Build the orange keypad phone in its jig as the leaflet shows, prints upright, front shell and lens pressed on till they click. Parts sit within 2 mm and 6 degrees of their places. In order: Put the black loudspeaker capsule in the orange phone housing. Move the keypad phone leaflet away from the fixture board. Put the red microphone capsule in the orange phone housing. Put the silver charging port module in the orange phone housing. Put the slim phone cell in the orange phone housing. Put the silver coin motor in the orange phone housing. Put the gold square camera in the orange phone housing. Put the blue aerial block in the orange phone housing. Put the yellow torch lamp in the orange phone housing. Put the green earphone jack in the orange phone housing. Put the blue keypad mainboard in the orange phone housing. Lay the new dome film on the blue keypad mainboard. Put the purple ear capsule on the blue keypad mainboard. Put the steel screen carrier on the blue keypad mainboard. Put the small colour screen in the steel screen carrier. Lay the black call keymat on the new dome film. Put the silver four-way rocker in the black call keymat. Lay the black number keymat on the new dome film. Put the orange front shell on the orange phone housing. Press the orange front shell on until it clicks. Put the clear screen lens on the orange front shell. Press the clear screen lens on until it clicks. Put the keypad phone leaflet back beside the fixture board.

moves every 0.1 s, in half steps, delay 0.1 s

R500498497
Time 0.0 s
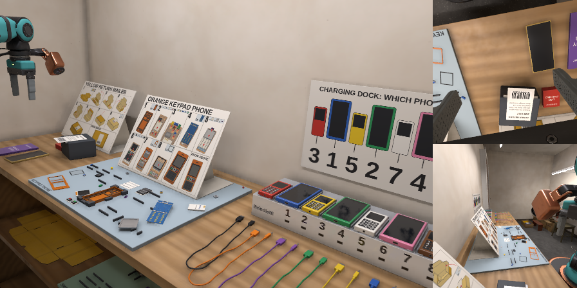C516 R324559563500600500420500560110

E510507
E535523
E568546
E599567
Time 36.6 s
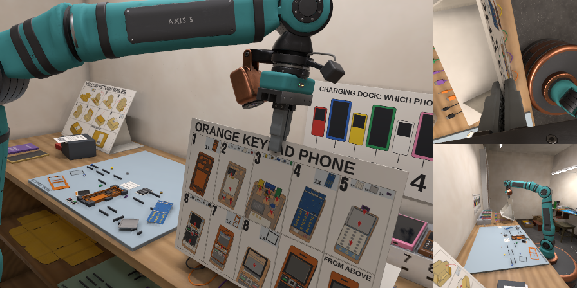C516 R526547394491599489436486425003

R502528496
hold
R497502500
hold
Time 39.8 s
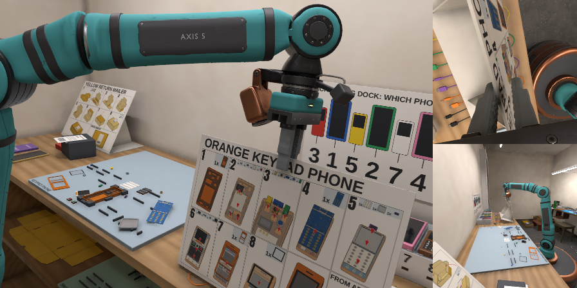C516 R531555397491599489436486425017

R539520548
R538520547499500498504
R534522542
R528520536500500500503
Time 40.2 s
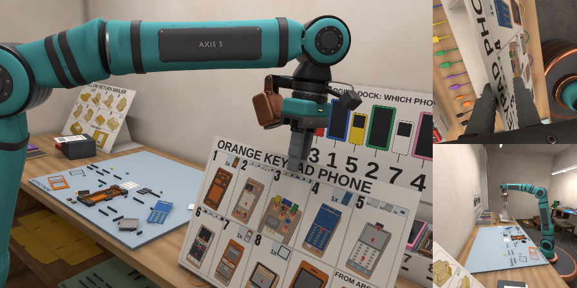C516 R538559405491599489435486425021

R520516530
R517514523502500499506
R512510516
R508506512500500500510
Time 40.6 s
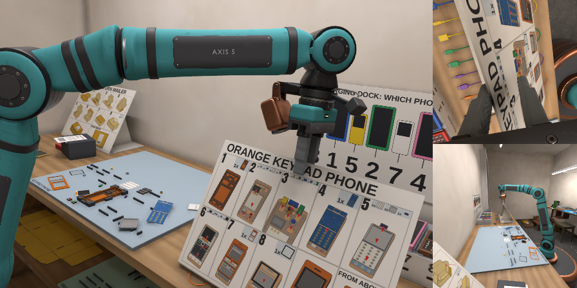C516 R543562410491599489435486425030

R504502507500500500500
hold
hold
hold
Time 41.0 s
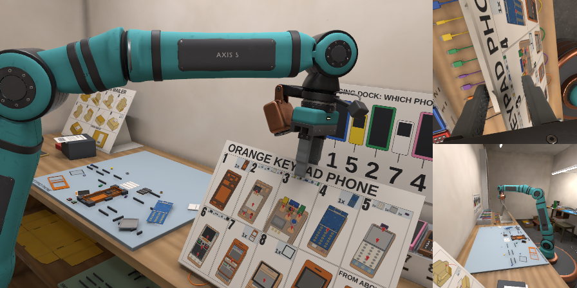C516 R544563412491599489435486425040

R496486501
R497474503
R500456503
R502444506
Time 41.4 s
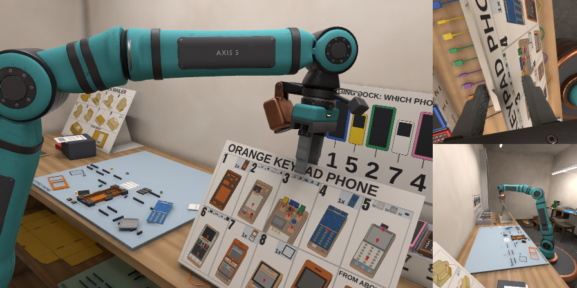C516 R544561412491599489435486425040

R502440506
R502442506
R500460503
R498478501
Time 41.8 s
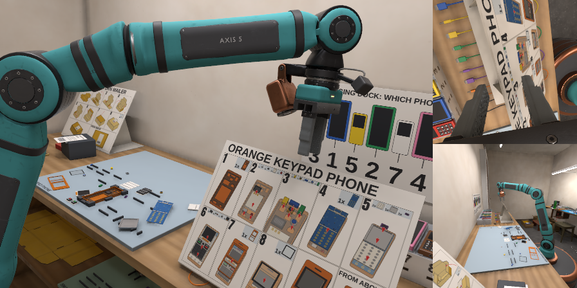C516 R545552413491599489435486425040

R497490500
hold
hold
hold
R492500536503500497474
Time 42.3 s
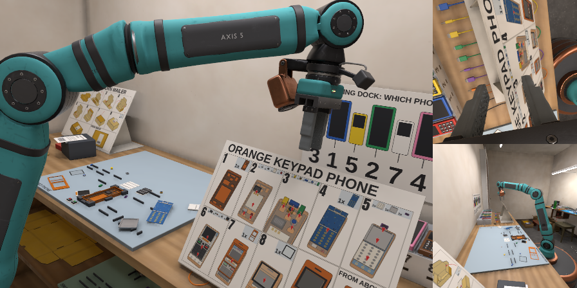C516 R545550413491599489435486425040

R486502573505500496500
R478508609506500495500
R472514624506500495500
R469526635
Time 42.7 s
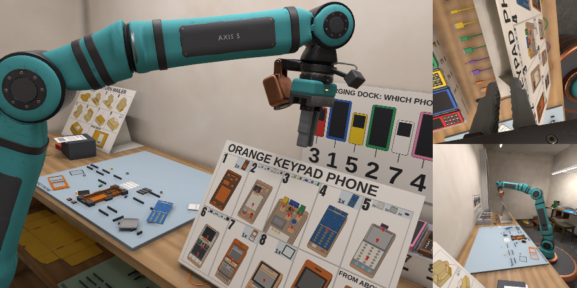C516 R544551423493599491435488425014

R465536641503498497500
R465550644502496496500
R468558644
R471566642502496496500
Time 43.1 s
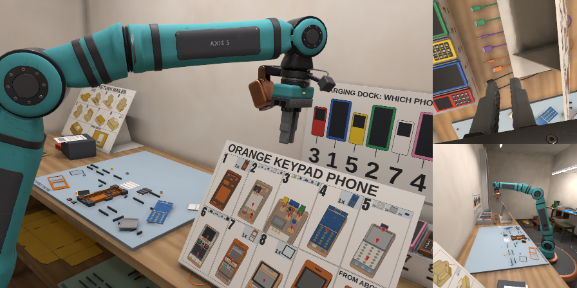C516 R539557446495600492436491424014

R475572641500494497500
R479578640502494496500
R479582639501494494500
R481584639501494494500
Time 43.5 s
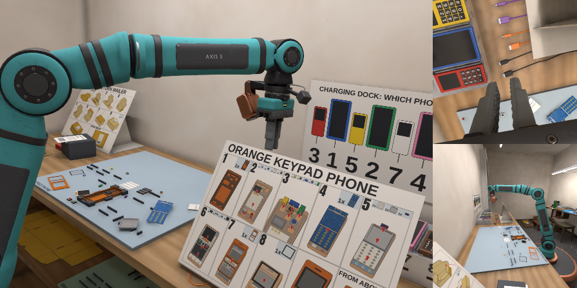C516 R535569469497600492438492422014

R481586637502494496500
R479586636503496495500
R477590631506496495500
R472592629506498495500
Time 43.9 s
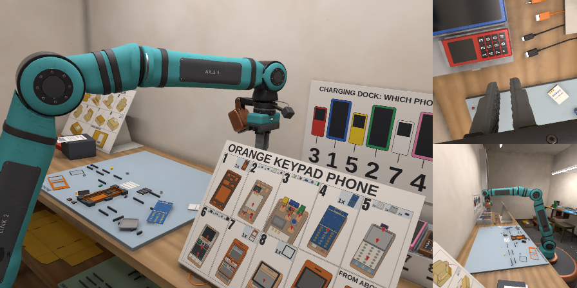C516 R532584492500600492440494420014

R469594626508498497500
R465602621509498498500
R464604612510498500500
R472596593510498503500
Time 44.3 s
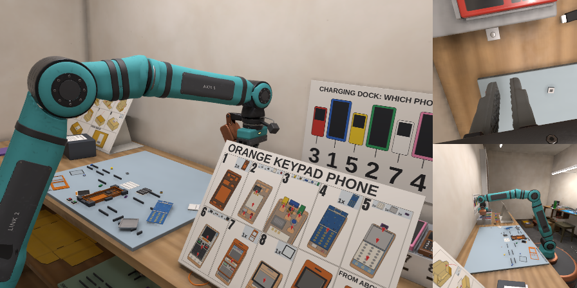C516 R528600514502600495441497420014

R484582569508496504500
R493552542
hold
hold
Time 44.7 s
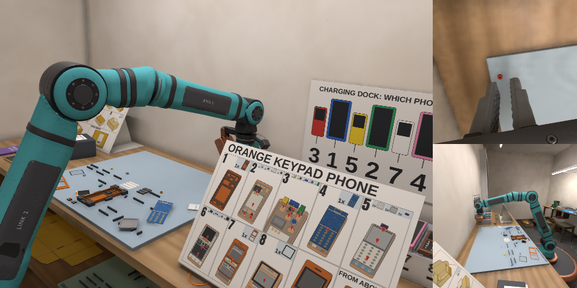C516 R524614527500600499442500419014

hold
hold
R500510503
R501520502
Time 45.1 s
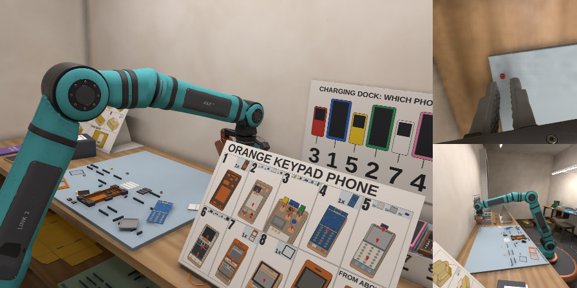C516 R524615528500600500442500418014

R501530502
R500528500
R500522500
R498514501
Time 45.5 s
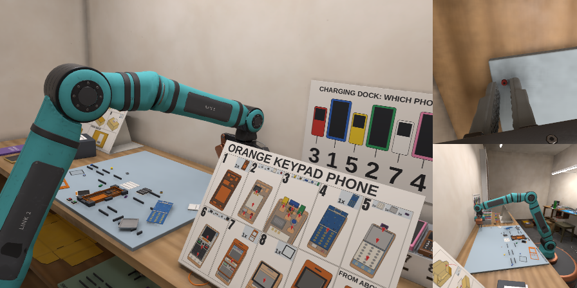C516 R525620528500600500442500418014

hold
R497502500
hold
R499498498500500500497
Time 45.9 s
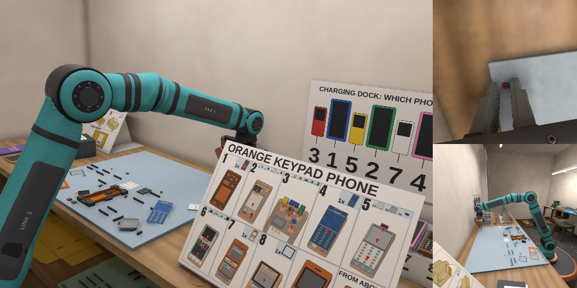C516 R525622528500600500442500418014

hold
R497498500500500500497
R497498500
R497498500500500500497
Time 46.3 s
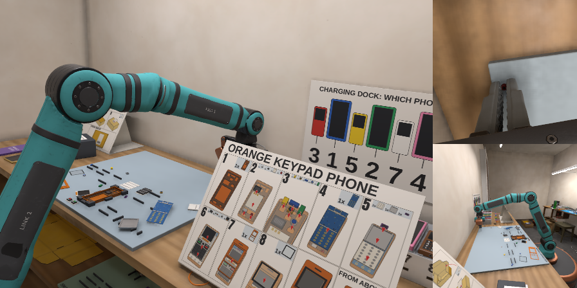C516 R525622528500600500442500418007

hold
hold
R497496500500500500509
hold
hold
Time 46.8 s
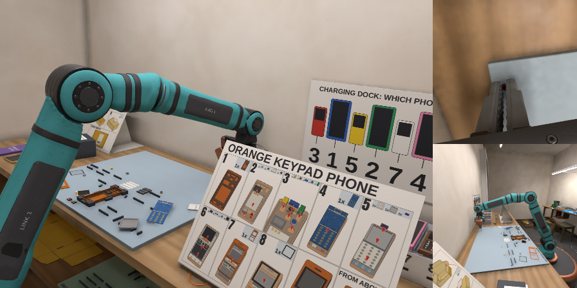C516 R525622528500600500442500418006

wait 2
R499494498
R497488500
R488470496
R471452491
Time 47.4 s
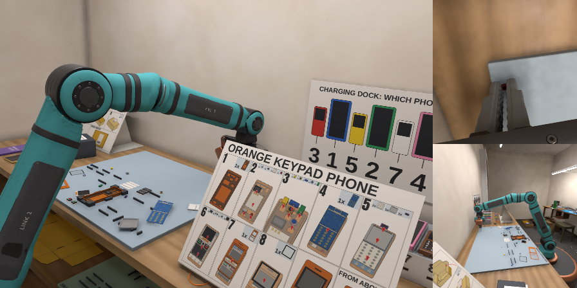C516 R525622528500600500442500418007

R438444478
R402446466500502500500
R374462457
R358478452500504500500
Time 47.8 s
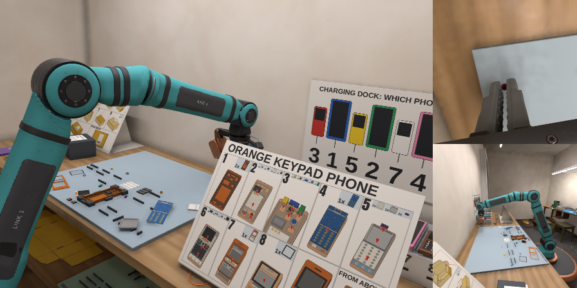C516 R517614525500600500442500419007

R352492449
R351496448
R350498449501504502500
R350498449
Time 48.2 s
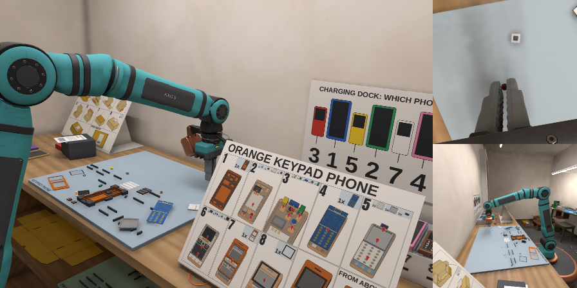C516 R493612517501600500441500420007

R352498448500504500500
R350498448498504501500
R352498447
R350498447500504503500
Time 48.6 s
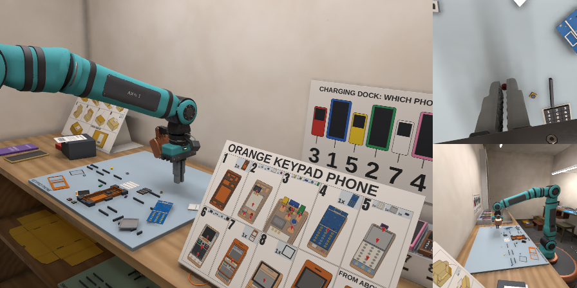C516 R468612509501600500439501421007

R350498447
R351496447501504502500
R351498448
R353498449501504502500
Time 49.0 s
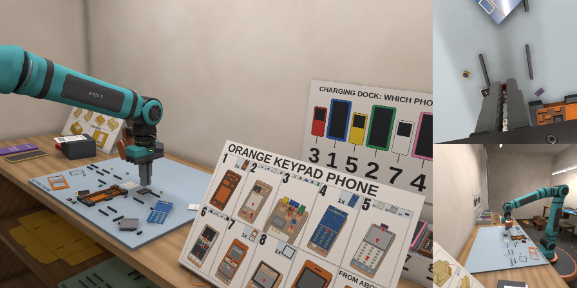C516 R443612500501600500437500422007

R356504450
R365512453
R390526459498502501500
R420534470
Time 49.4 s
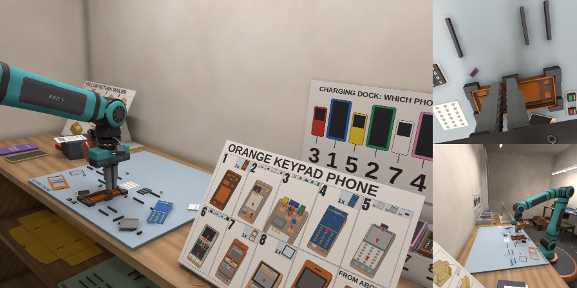C516 R419613492501600500436501423007

R453526482
R478514492
R492502496501500502500
hold
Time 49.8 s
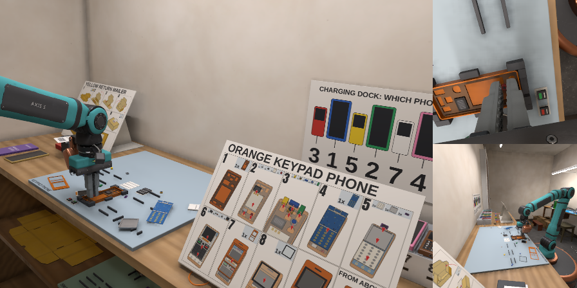C516 R409618488501600499435500424007

hold
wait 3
R500500500
hold
hold
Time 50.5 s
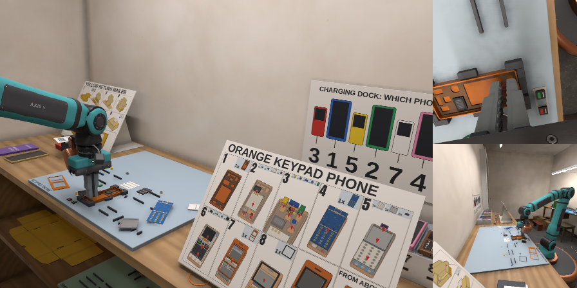C516 R409618488500600500435500424007

hold
R499510498
R499522498
R499522498
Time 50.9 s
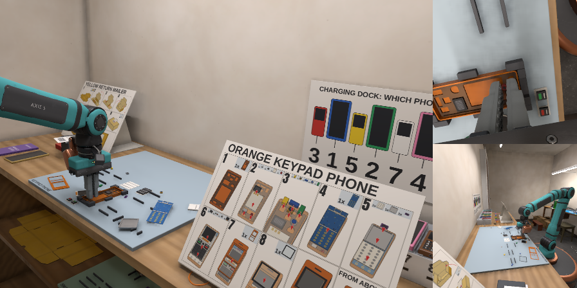C516 R409619488500600500435500424007

R499514498
hold
R499500498500500500510
R500498500500500500506
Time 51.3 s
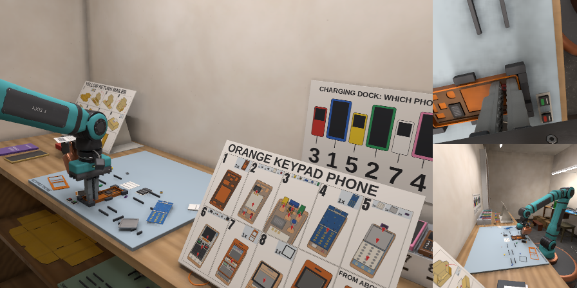C516 R409621488500600500435500424007

R501498502
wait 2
R500496500
R502494499
R500490497
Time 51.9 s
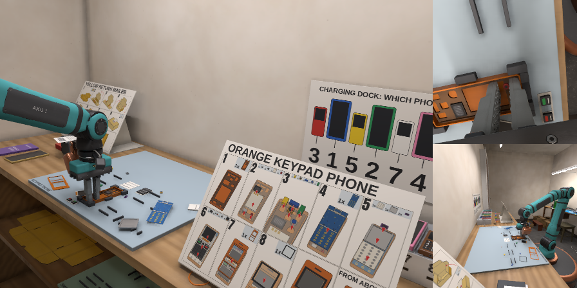C516 R409621488500600500435500424013

R499486498
R499484498
R499482498
R499486498
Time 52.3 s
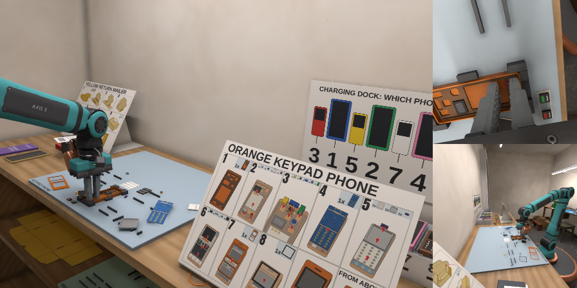C516 R409620488500600500435500424013

hold
hold
hold
R506502508500500500487
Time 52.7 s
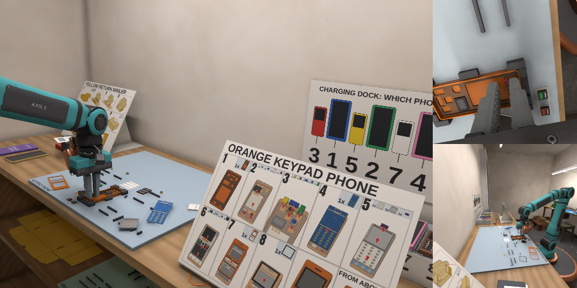C516 R409618488500600500435500424013

R513506515
R511512517
R506514510
R501512502
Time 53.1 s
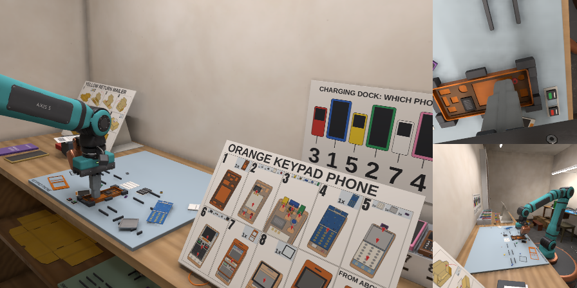C516 R411619491500600500435500424000

R499508498
R497504497
R496500495
hold
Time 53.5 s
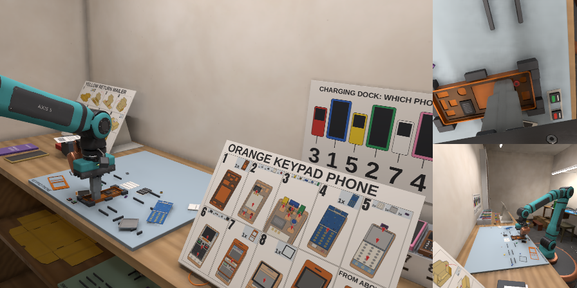C516 R411621491500600500435500424000

R498498494
R498498494
R496498495
R496498495
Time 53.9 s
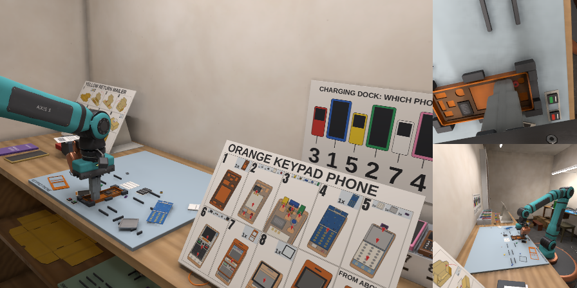C516 R411621490500600500435500424000

hold
R498498494
hold
R498498494
